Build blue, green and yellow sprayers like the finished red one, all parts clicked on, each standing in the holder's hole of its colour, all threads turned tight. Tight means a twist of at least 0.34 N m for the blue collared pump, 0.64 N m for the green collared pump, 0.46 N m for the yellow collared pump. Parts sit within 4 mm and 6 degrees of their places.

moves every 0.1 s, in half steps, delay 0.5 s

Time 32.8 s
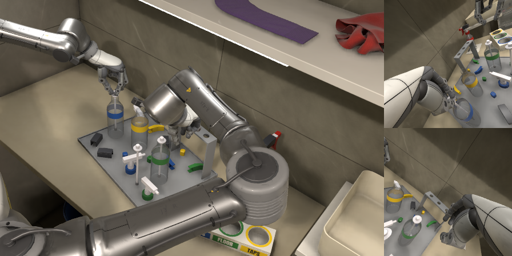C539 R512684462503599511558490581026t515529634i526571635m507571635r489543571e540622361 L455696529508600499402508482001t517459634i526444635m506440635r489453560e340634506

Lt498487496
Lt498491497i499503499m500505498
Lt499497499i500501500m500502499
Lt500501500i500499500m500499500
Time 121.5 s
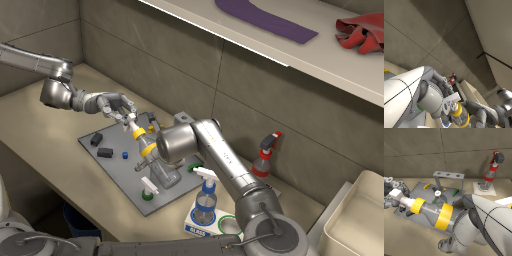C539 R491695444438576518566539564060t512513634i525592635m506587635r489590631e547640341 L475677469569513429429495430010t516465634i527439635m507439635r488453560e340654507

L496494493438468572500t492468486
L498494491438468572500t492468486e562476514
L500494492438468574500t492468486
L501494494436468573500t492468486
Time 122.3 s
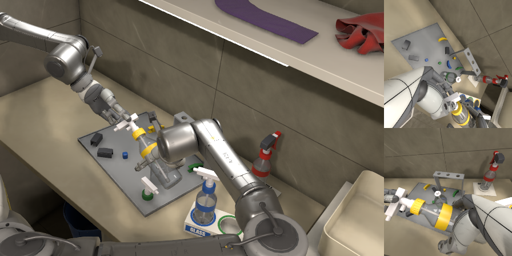C539 R491694444438576518566539564060t512513634i525589635m506589635r489590632e547640341 L474677469578530445499413451010t516465634i527439635m507439635r488453560e352635510

L504496499436466571500t492468486
L504496499436466571500t492468486
L504498499436466571500t492468486
Re500502502 L506498499436466571500t492468486e546542498
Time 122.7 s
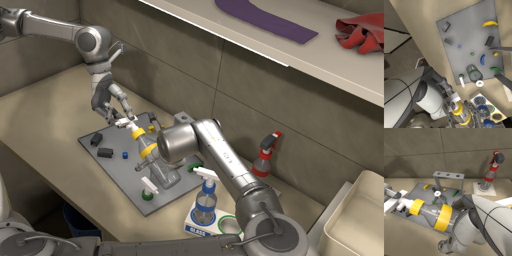C539 R491695444438576518566539564060t512513634i525589635m506589635r489590632e547640341 L473677468571545446554416500010t516465634i527439635m507439635r488453560e367635513

L506500501436464571500t492468486
L506500501438464572500t492468486i495516493
L504502501438464572500t492468486
L504504501436464571500t492468486i496516493
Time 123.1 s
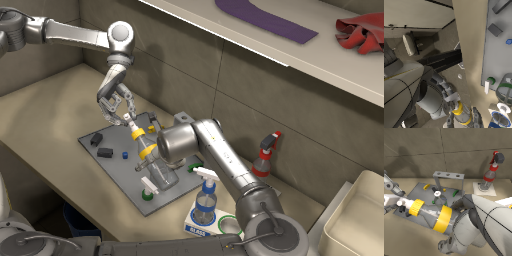C539 R491695444438576518566539564060t512513634i525589635m506589635r489590632e547640341 L473676468558554439581465546010t516465634i527439635m507439635r488453560e380639513

L502504500436464571500t492468487e476548498
L502506500436464571500t492469487
L502506500436464571500t492469487
L500508500436464571500t492469487e437526498
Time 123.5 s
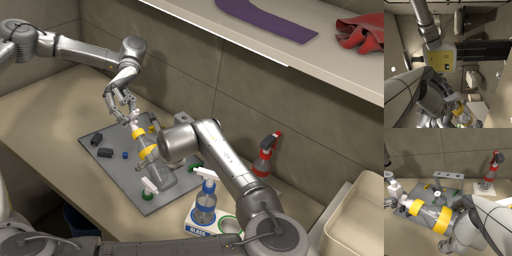C539 R491695444438576518566539564060t512513634i525589635m506589635r489590632e547639341 L474675468546552428567533567010t516465633i525439635m506439635r488453560e386648513

L500506500436462571500t492469487e427510497
L498506500438462574500t492469487
Rt500502500i500498500m500498500r500498500 L496508499438464574500t492469487
Rt501506500i500494500m500494500r500494500 L496506499438464572500t492469487
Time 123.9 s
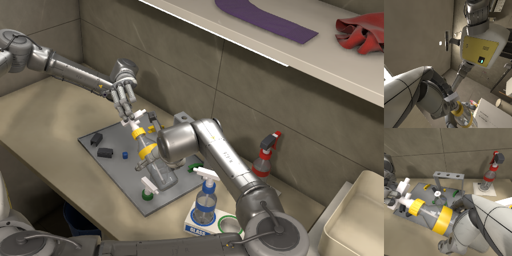C539 R491695444438576518566539564060t512513634i525589635m506589635r489590632e547639341 L475675468541539418519585550010t516465633i525439635m506439636r488453560e381657513

Rt501509500i500491500m500491500r500491500 L497506497441466568500t492469487e431484488
Rt502511500i500489500m500490500r500490500 L497506495455472553500t492469487
Rt502510500i500489500m500489500r500489500 L496506493471482538500t492469487
Rt501509500i500493500m500494500r500494500 L497504493485490519500t492469487
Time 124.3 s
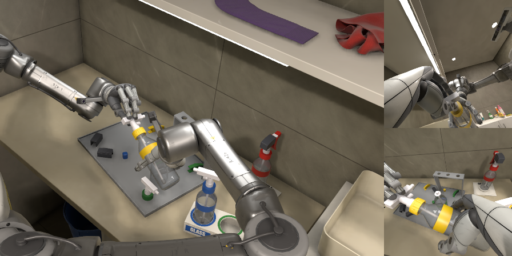C539 R491695444438576518566539564060t512513634i525589635m506589635r489590632e547639341 L475675469546523414462592505010t516465633i525438635m506439635r488453560e366659512

Rt500503500i500495500m500495500r500494500 L499500496500498502500t492469487
Rt500509498i499494498m500497499r500494500 L500498498516506483500t492469487
Rt503530489i498481494m500491497 L502496499530516468500t492469487
Rt506548476i497471488m500486494 L503494497545524449500t492469487e559522512
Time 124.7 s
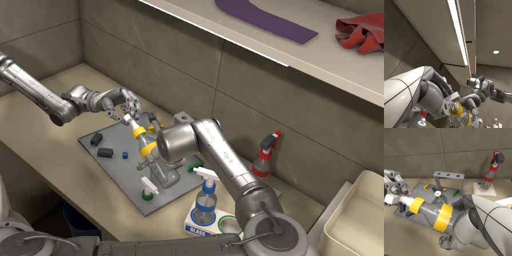C539 R491694444438576518566539564040t514523634i525578635m506579635r489580632e547639341 L475676469556513418431562463010t516465633i525438635m506439635r488453560e351655510

Rt506547474i497470488m500487494r500490497 L501494494556530437500t492469487
Rt505543477i497471488m499491496r500488496 L499496494559534432500t492469487
Rt504540479m500496499r500488496 L500496492561536430500t492469487
Rt504541479m500498500r500492498 L500496492561536430500t492469487e589504506
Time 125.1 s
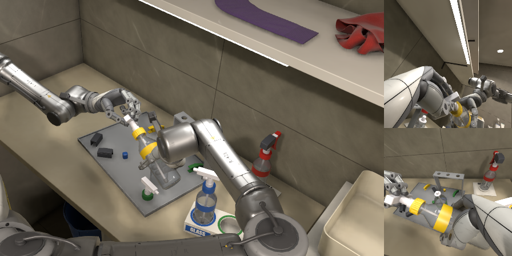C539 R491695444438576518566539564028t515529633i525573635m506572635r489571632e547639341 L475676469556515418432565465010t516465633i525438635m506439635r488453560e350655510

Rt504540479i499475491m500499500r500495499 L498494491561536430500t492469487e583490505
Rt503538482i499478493m499500500r500496500 L498494491561536430500t492469487e578486502
Rt502535485i498480495m500501501r500496500 L498494491561534432500t492469487e570482500
Rt501531488i496483496m500502501r500496499 L496496493561534432500t492469487e560472499
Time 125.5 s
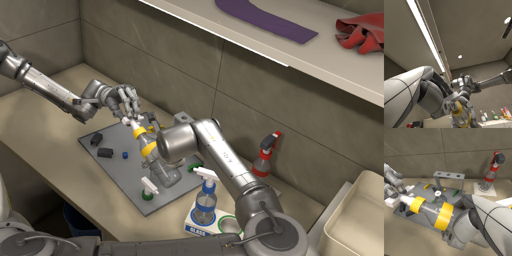C539 R491695444438576518566538565011t517536630i523568632m506559629r489567630e547639342 L475676469547525415467594509010t516465633i525438635m506439635r488453560e362660512

Rt500529489i498483496 L494498490561536430500t492468487
Rt499525492i499484496m500502501r500496499 L496496491561536430500t492468487
Rt499521494i499486497m500503501r500498500 L496496491561534430500t492468487
Rt498520494i499487497r500499500 L496498493561534430500t492468487e504448501
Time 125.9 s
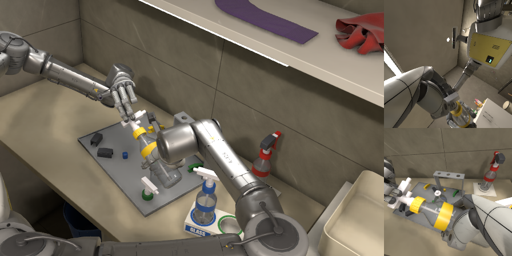C539 R491695444438577518566538565013t516535631i525568632m506560630r489568630e547640341 L475676469543540419522582552010t516465633i525438635m506440635r488453560e378659513

Rt498520494m500502501 L494500492563534431500t492468487
Rt498521494i499486497 L493500494563532432500t492468487
Rt499525492i498484496m500499500r500498500 L495498495561532432500t492468487
Rt499528490i498482495m500498499 L495502495561534432500t492468487
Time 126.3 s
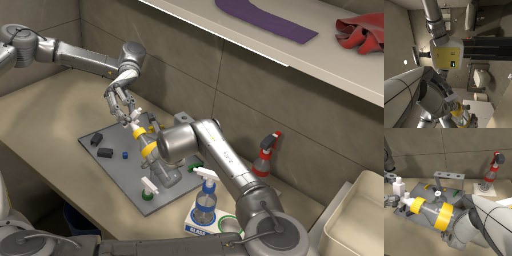C539 R491695444438576518566538565017t516533631i525570634m506562632r489568630e547639341 L474676468547551428568531566010t516465634i525438635m506440635r488453560e386652513

Rt499527490 L497502497561534432500t492468487
Rt499526491i498483494r500497499 L497504497561534432500t492468487
Rt498525492i498483495 L497504497561534430500t492468487
Rt498525492 L497504497561532430500t492468487e434488493
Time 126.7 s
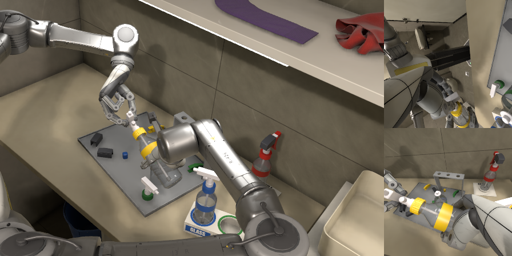C539 R491695444438576518566538565019t516532632i525570634m506564633r489568630e547639341 L474676468559553439581464547010t516465634i525438635m506440635r488453560e382642513

Rt498526491 L497504497561532430500t492468487
Rt498527491 L498504500559532432500t492468487
Rt498526491 L500504500559532430500t492468487
Rt498526491 L500502500559532430500t492468487
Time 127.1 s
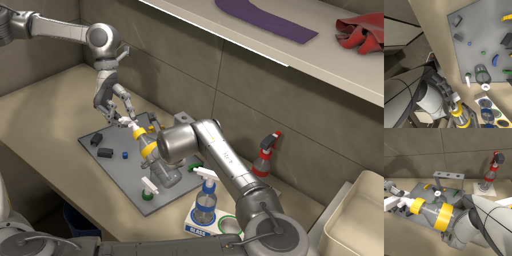C539 R491695444438576518566538565017t516533631i524569633m506563632r489568630e547639341 L474677468570546445555417501010t516465634i525438635m506440635r488453560e372637513

Rt498526491 L500502500561532430500t492468487e447514488
Rt497526491 L500502500559532430500t492468487
Rt497526491 L500502498559532432500t492468487
Rt497526491 L502502499559532432500t492468487
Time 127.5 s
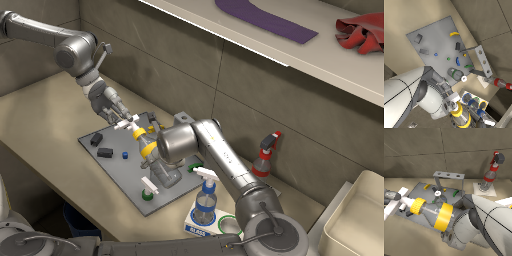C539 R491695444438576518566538564017t516533631i524570634m506563632r489568630e547639341 L474677469577531444503411454010t516465634i525438635m506440635r488453560e357635511

Rt498518495i499488497r500499500 L502502499554530435500t492468487
Rt499505499i500497499 L500502500540522450500t492468487
Rt500499500i500501500r500501500 L500502500527514465500t492468487
Rm500501500 L500500498512506482500t492468487
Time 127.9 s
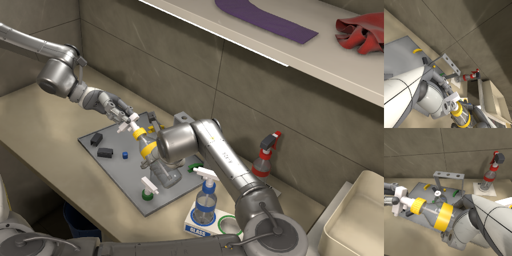C539 R491695444438576518566539564017t516533631i524570634m506563632r489568630e547640341 L475677469575518436450451428010t516465634i525438635m506440635r488453560e346639509

Ri500501500m500502500r500501500 Lt492468486
Rt500501499r500501500 L501500496499500498500t492468486
Rt500499499i500503500m500504500r500504500 Lt492468486
Rt499492501i500509501m500511502r500511501 Lt492468487
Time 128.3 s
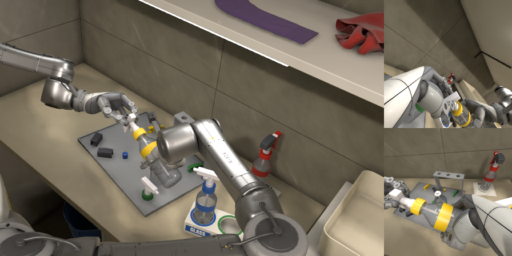C539 R491695444438576518566538564019t516531632i525570634m506563632r489568630e547640341 L475677469567513427426503432010t516465634i525438635m506440635r488453560e341655507

Rt497485502i500515501m500518503r500518501 Lt492468487
Rt497483502i500516501m500519503r499516501 Lt492468487
Rt498490501i500510500m500514501 Lt492468487
Ri500503501m500508501 Lt492468486
